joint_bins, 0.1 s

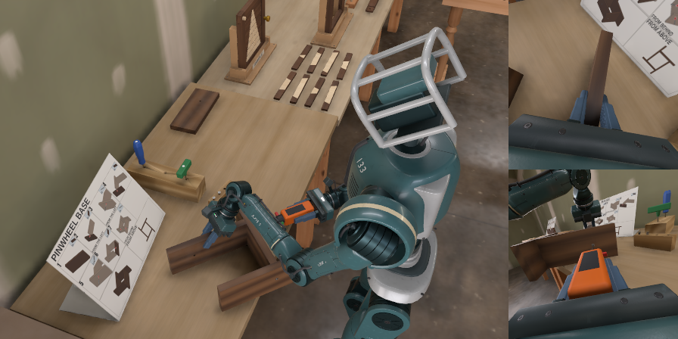R joints -28 1 6 96 -70 55 -120, 333 -115 854, 70 72 -1, 72 -70 3, 42. L joints 28 -8 -29 75 -27 -94 -107, 548 112 890, 40 42 -82, 73 -68 1, 22. Torso joints 496. Base. Camera 7 1010 2240, 27 -65 -71, -93 -36 -2

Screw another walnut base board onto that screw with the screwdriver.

128 128 128 128 128 128 128 73 128 128 128 128 128 128 128 2 128 128 128 128
